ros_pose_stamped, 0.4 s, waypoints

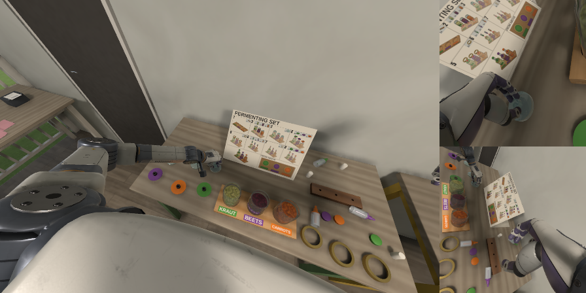R 440 -460 427, 0 0 -100, 64 77 0, 44, tips 15 17 124, 24 76 125, 6 77 125, -10 40 66, -21 39 60. L 516 198 33, 13 -2 -99, -72 68 -11, 15, tips 15 -30 124, 24 -60 126, 7 -60 125, -10 -40 63, -21 -39 57. Base. Head 20 52. Camera 120 26 768, 57 21 -79, 35 -94 0
right_pose: {position: {x: 0.4402, y: -0.4599, z: 0.4271}, orientation: {x: 0.342, y: 0.940, z: -0.001, w: 0.000}}
right_gripper: {position: 0.0444}
right_thumb: {thumb_x: 0.0150, thumb_y: 0.0171, thumb_z: 0.1242}
right_index: {index_x: 0.0236, index_y: 0.0764, index_z: 0.1253}
right_middle: {middle_x: 0.0060, middle_y: 0.0767, middle_z: 0.1253}
right_ring: {ring_x: -0.0096, ring_y: 0.0399, ring_z: 0.0664}
right_little: {little_x: -0.0213, little_y: 0.0388, little_z: 0.0595}
left_pose: {position: {x: 0.5162, y: 0.1984, z: 0.0327}, orientation: {x: -0.398, y: 0.915, z: -0.034, w: 0.054}}
left_gripper: {position: 0.0147}
left_thumb: {thumb_x: 0.0148, thumb_y: -0.0304, thumb_z: 0.1239}
left_index: {index_x: 0.0242, index_y: -0.0596, index_z: 0.1257}
left_middle: {middle_x: 0.0066, middle_y: -0.0605, middle_z: 0.1249}
left_ring: {ring_x: -0.0096, ring_y: -0.0404, ring_z: 0.0634}
left_little: {little_x: -0.0210, little_y: -0.0392, little_z: 0.0569}
base: {forward: 0.0000, left: 0.0000, turn_left: 0.000}
head: {pan: 0.353, tilt: 0.913}

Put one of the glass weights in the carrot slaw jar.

right_pose: {position: {x: 0.4404, y: -0.4599, z: 0.4270}, orientation: {x: 0.342, y: 0.940, z: -0.001, w: 0.000}}
right_gripper: {position: 0.0446}
right_thumb: {thumb_x: 0.0152, thumb_y: 0.0170, thumb_z: 0.1242}
right_index: {index_x: 0.0236, index_y: 0.0765, index_z: 0.1253}
right_middle: {middle_x: 0.0060, middle_y: 0.0767, middle_z: 0.1254}
right_ring: {ring_x: -0.0096, ring_y: 0.0399, ring_z: 0.0665}
right_little: {little_x: -0.0211, little_y: 0.0388, little_z: 0.0596}
left_pose: {position: {x: 0.5162, y: 0.1983, z: 0.0380}, orientation: {x: -0.398, y: 0.915, z: -0.034, w: 0.054}}
left_gripper: {position: 0.0004}
left_thumb: {thumb_x: 0.0158, thumb_y: -0.0407, thumb_z: 0.1215}
left_index: {index_x: 0.0231, index_y: -0.0526, index_z: 0.1235}
left_middle: {middle_x: 0.0064, middle_y: -0.0572, middle_z: 0.1232}
left_ring: {ring_x: -0.0095, ring_y: -0.0404, ring_z: 0.0587}
left_little: {little_x: -0.0207, little_y: -0.0396, little_z: 0.0538}
base: {forward: 0.0000, left: 0.0001, turn_left: 0.000}
